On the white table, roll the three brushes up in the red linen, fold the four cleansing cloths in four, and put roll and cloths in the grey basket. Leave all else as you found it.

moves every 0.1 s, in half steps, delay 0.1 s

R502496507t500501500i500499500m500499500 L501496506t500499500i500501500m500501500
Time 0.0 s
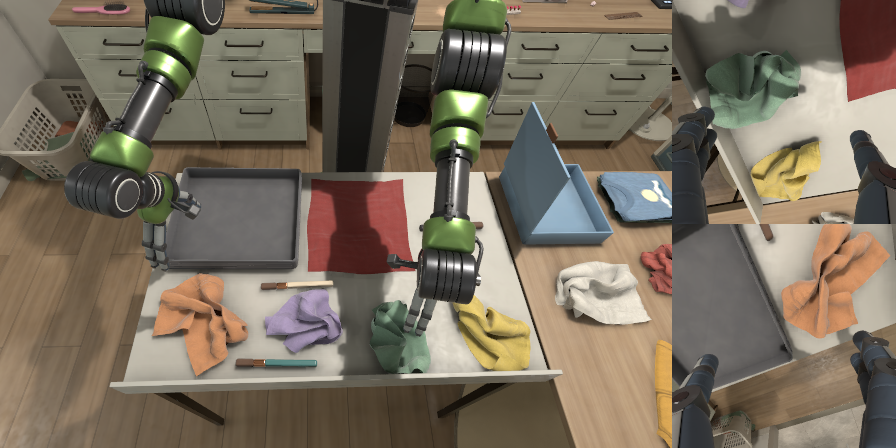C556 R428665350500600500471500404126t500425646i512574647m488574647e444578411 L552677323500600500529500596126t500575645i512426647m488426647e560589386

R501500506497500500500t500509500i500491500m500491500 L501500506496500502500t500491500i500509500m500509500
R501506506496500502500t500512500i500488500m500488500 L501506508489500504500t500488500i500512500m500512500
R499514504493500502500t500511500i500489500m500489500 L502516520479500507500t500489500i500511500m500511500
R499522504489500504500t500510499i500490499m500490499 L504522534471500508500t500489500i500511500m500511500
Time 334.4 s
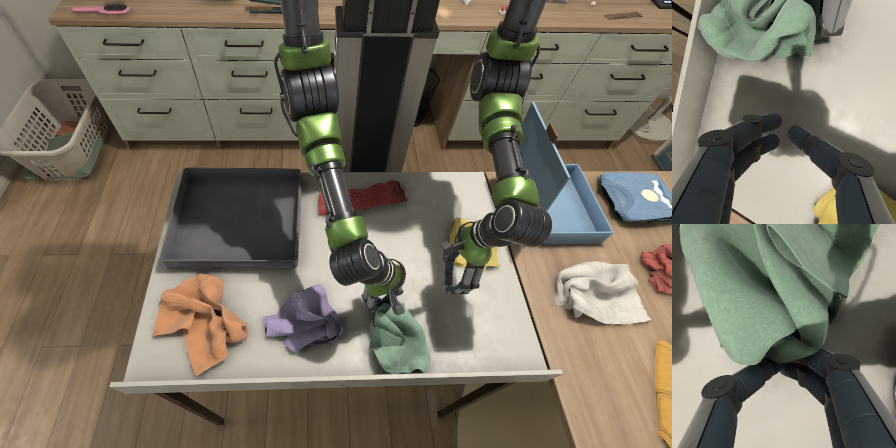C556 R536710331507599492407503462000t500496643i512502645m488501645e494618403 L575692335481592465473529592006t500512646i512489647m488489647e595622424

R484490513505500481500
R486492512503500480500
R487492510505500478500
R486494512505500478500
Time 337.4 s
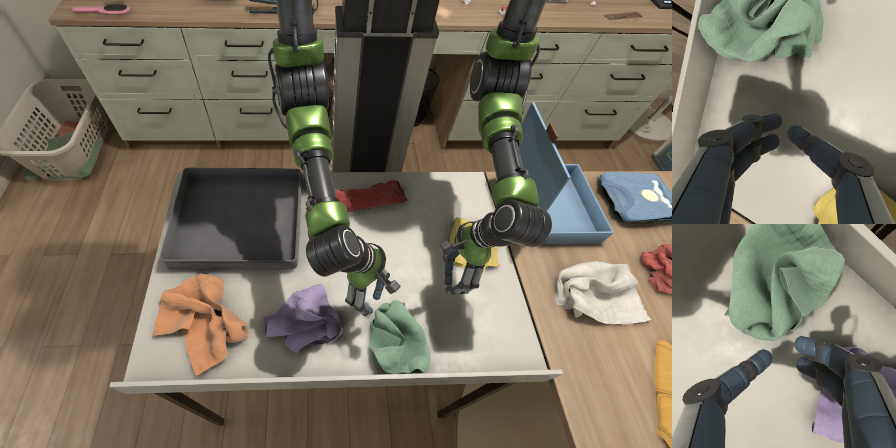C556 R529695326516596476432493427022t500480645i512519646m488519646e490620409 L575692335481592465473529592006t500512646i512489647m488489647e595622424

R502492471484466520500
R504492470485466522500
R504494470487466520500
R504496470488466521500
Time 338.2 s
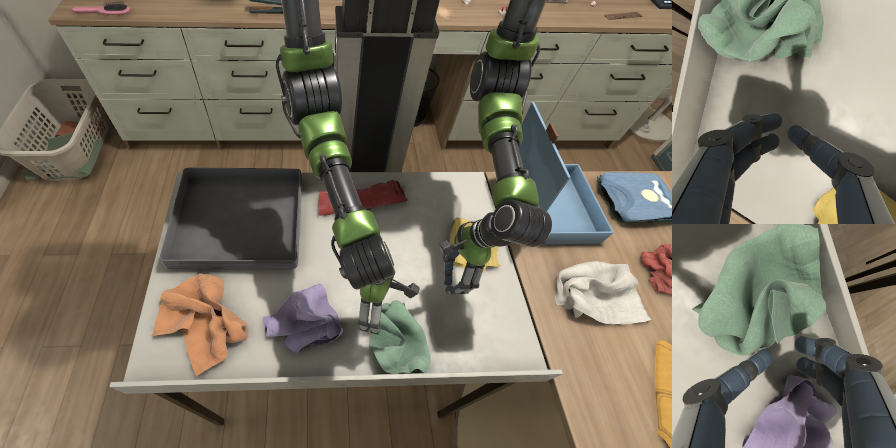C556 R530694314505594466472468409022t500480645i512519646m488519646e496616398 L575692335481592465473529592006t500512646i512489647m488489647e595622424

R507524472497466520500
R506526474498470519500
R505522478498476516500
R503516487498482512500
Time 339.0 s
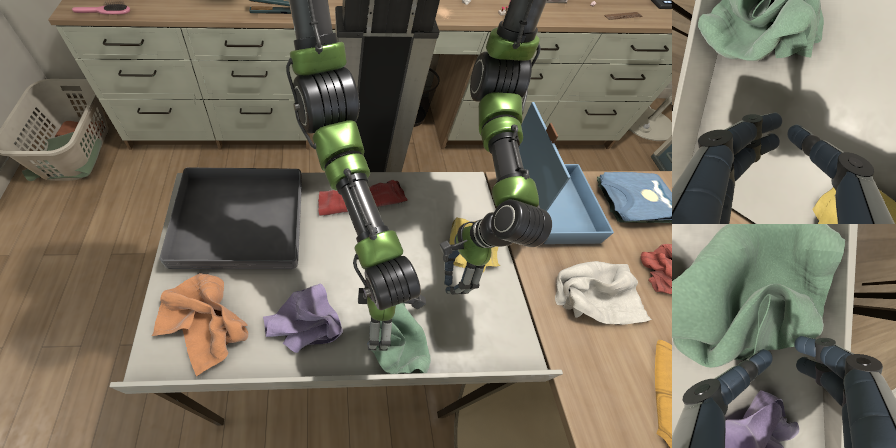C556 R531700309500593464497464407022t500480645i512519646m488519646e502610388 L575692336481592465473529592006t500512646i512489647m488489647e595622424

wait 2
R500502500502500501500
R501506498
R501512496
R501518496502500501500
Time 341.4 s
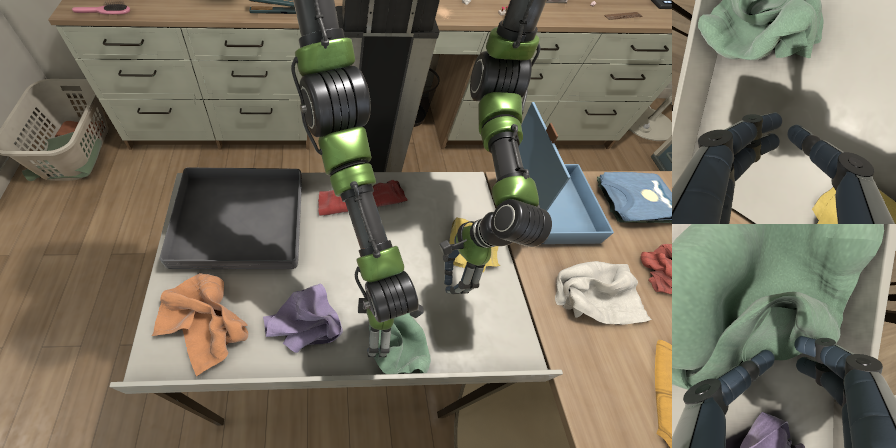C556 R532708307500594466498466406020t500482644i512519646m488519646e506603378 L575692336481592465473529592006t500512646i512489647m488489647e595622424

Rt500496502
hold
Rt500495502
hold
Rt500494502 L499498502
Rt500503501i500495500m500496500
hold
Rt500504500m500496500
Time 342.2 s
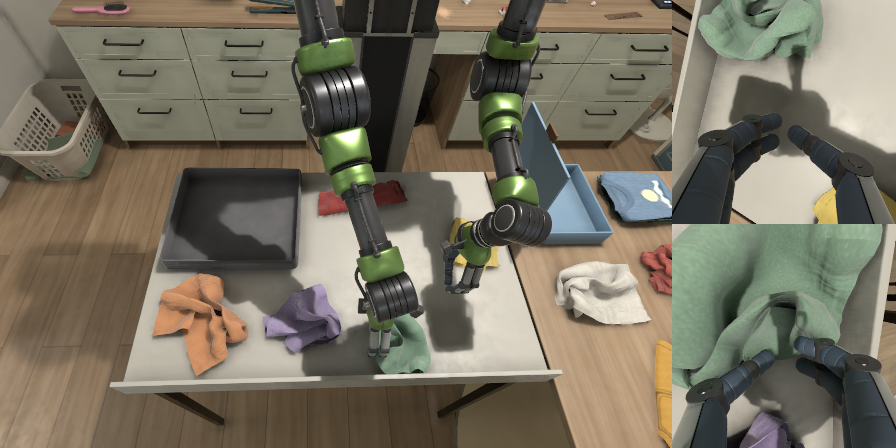C556 R532709307500594466498466406014t500485645i512516647m488517646e506603377 L575692336481592465473529592006t500512646i512489647m488489647e595622424

Rt500504500i500495500m500496500
Rt500504500i500495500m500496500
Ri500495500m500496500
R499502502t500503501i500495500m500496500
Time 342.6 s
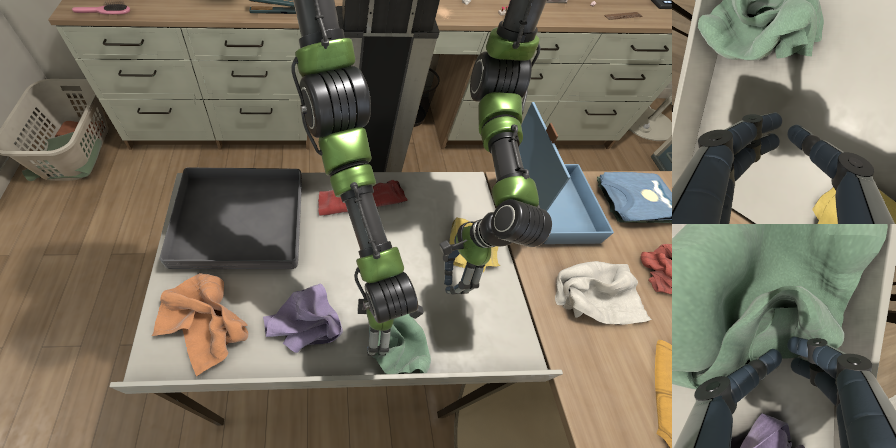C556 R531709307500594466498466406004t500490645i512511647m488512646e506603377 L575692335481592465473529592006t500512646i512489647m488489647e595622424

Rt500503501i500495500m500496500
Rt500503501i500495500m500496500
Rt500504500i500495500m500496500
R499502502t500504500i500495500m500496500
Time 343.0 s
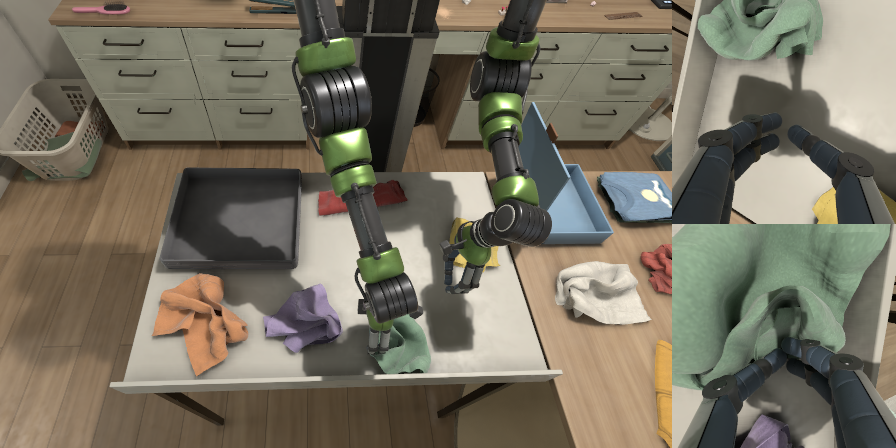C556 R531709307500594466498466406000t500495645i512506647m488508646e506602377 L575692336481592465473529592006t500512646i512489647m488489647e595622424

Rt500504500i500494500m500495500
Rm500495500
R499502502m500494500
Ri500495498m500498499
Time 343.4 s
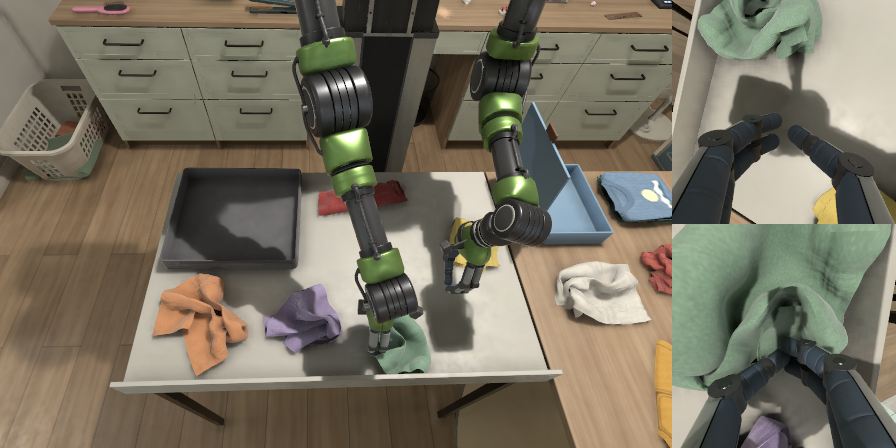C556 R532709307500594466498466406000t500497646i512504649m488505648e506602376 L575692336481592465473529592006t500512646i512489647m488489647e595622424

Rt500507497i500491496m500494497
R498502503t500513493i500487493m500490494
Rt500516491i500484492m500487493
Rt500515492
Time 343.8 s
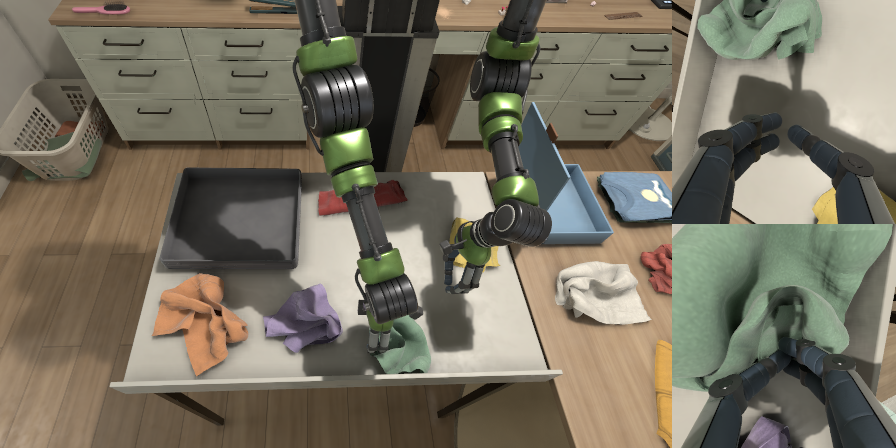C556 R532710307500594466498466406000t500498645i512503648m488504647e507601375 L575692336481592465473529592006t500512646i512489647m488489647e595622424

R498502503m500488495
R498504503
hold
R498504503
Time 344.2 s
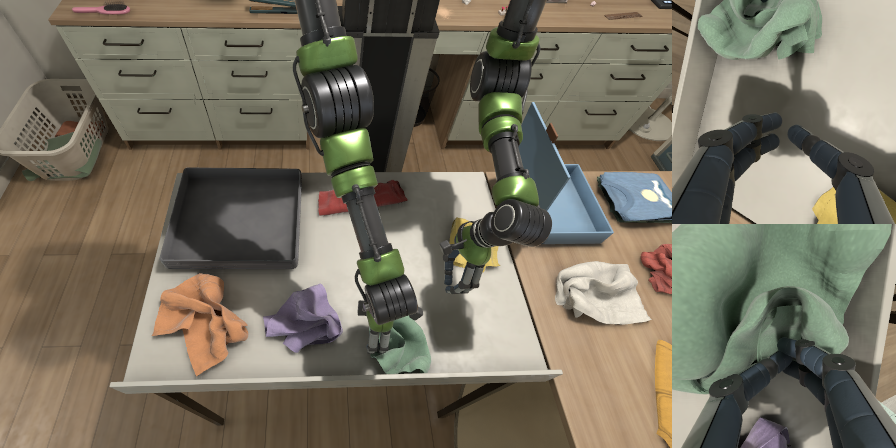C556 R532710307500594466498466406000t500499645i512502647m488503647e507600374 L575692336481592465473530592006t500512646i512489647m488489647e595622424

hold
R498504503
hold
R496502505
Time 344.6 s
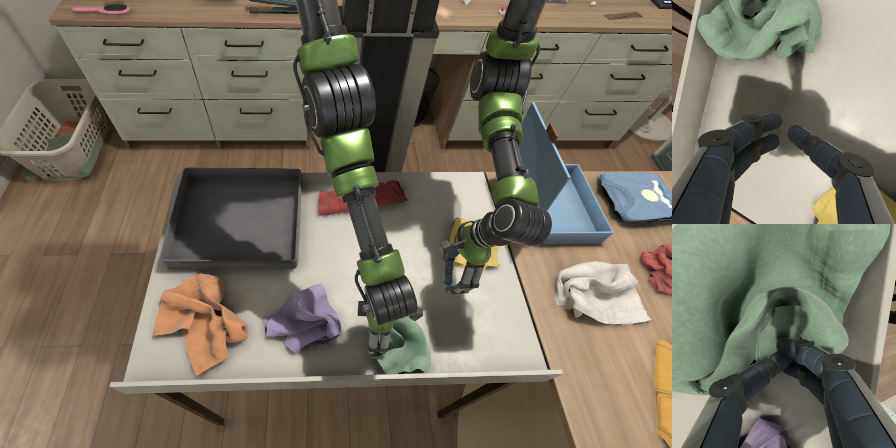C556 R532710306500594466498466406000t500499645i512502647m488503647e507599373 L575692336481592465473529592006t500512646i512489647m488489647e595622424

Ri500487494
hold
hold
R498500506
hold
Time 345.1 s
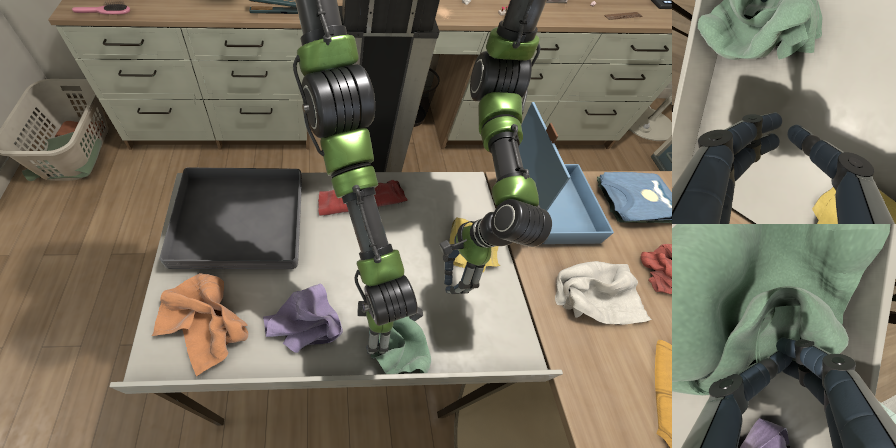C556 R532710306500594466498466406000t500499645i512502647m488503647e507600374 L575692336481592465473529592006t500512646i512489647m488489647e595622424

hold
hold
hold
R498490503t500510494i500490495m500492495
R496482505t500494499i500505499m500505499
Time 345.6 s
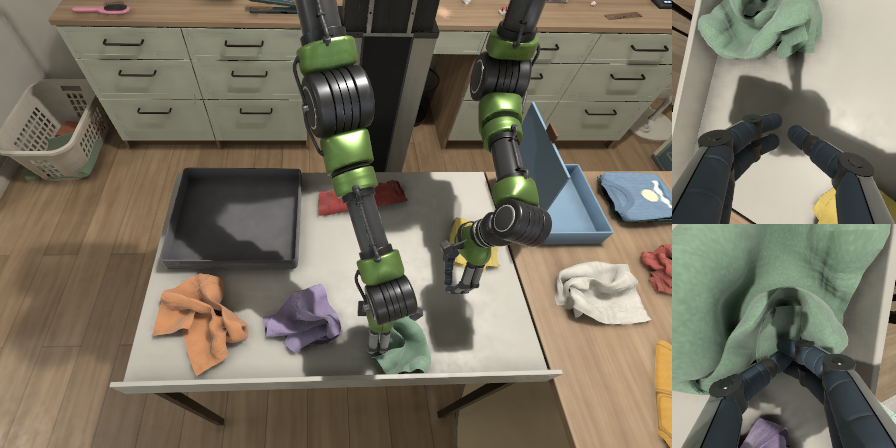C556 R532710307500594466498466406000t500499645i512502647m488503647e507601375 L575692336481592465473529592006t500512646i512489647m488489647e595622424

R497468508t500478501i500519500m500515500
R495456509500502500500t500473501i500525500m500520500
R497448510498506499500m500520501
R498448506498514496500t500488500i500513500m500514500
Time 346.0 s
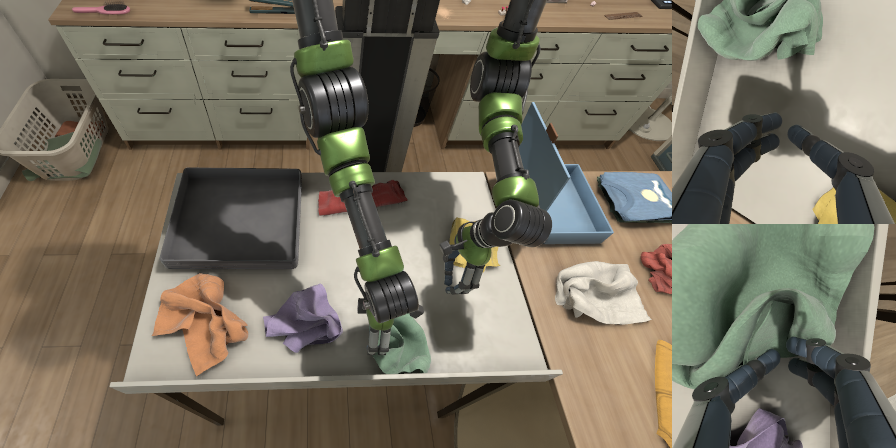C556 R531706307499594466498466406016t500482645i512516647m488515646e505605380 L575692335481592465473529592006t500512646i512489647m488489647e595622424

R500458503499522492500t500495500
R501468498502532488500m500504500
R502478497501536486500
R502486497502538484500i500501500
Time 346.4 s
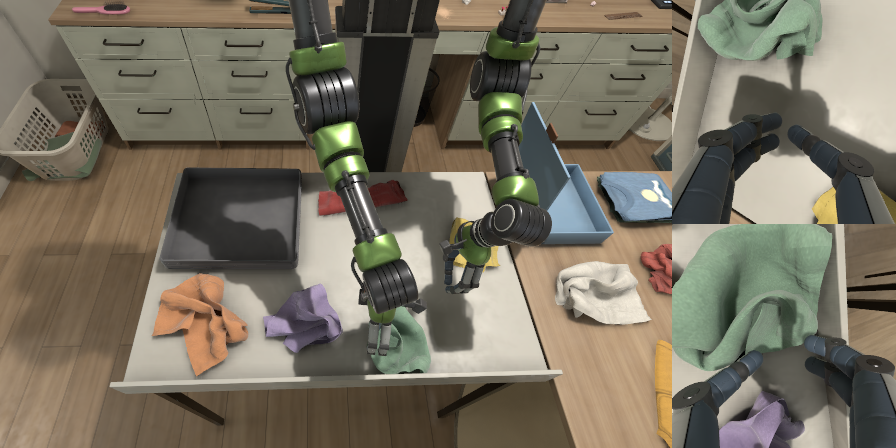C556 R531698307499594466484467407041t500470645i512528647m488528646e501610386 L575692336481592465473529592006t500512646i512489647m488489647e595622424

R504488498501538483500
R504490498500540484500
R504490498500540484500
R504494498501540486500
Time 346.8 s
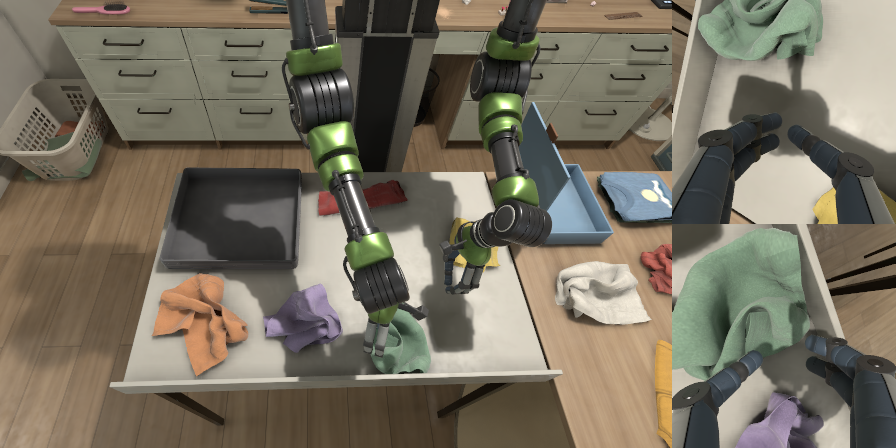C556 R532697307500594467461469413041t500470645i512529647m488529646e499611388 L575692335481592465473529592006t500512646i512489647m488489647e595622424

R505494497501540486500
R505496497501540486500
R507496495500540484500
R505496497501540486500
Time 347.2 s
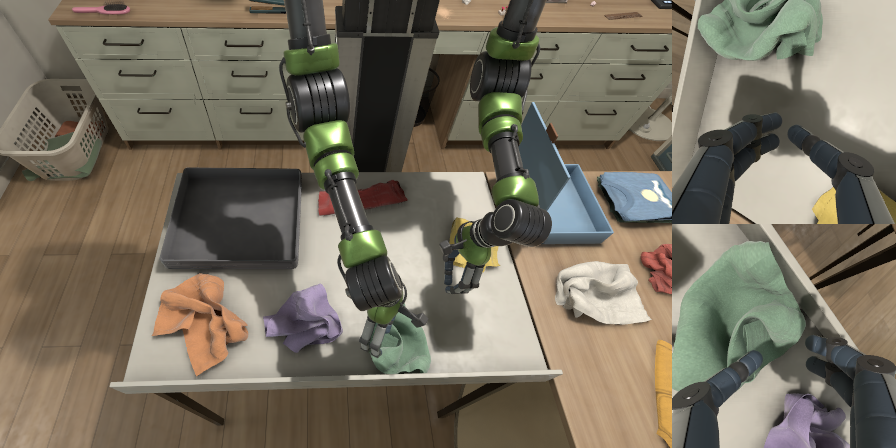C556 R533696306500595468443473422041t500470645i512529647m488529646e498612389 L575692336481592465473529592006t500512646i512489647m488489647e595622424

R505498497501538486500
R505498497500538487500
R507500498500540487500
R508500496502540488500
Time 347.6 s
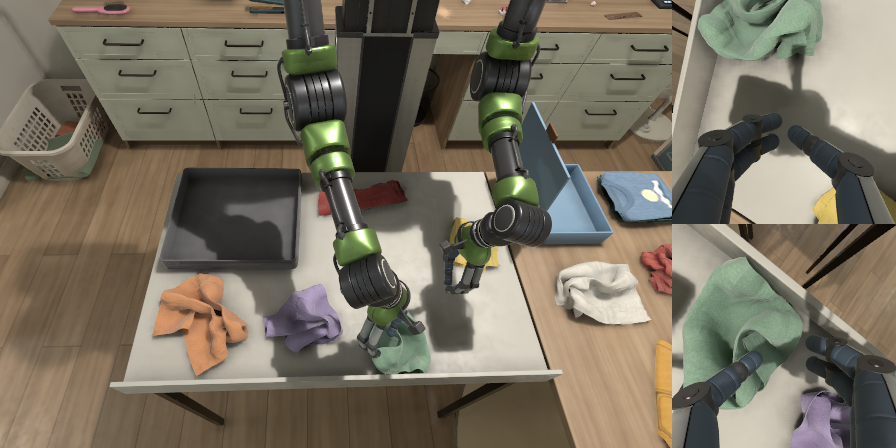C556 R534696305500595468425479437041t500470645i512529647m488529646e497613391 L575692336481592465473529592006t500512646i512489647m488489647e595622424

R508500496502540488500
R508502496502540488500
R510502497502540488500
R508502496502540488500
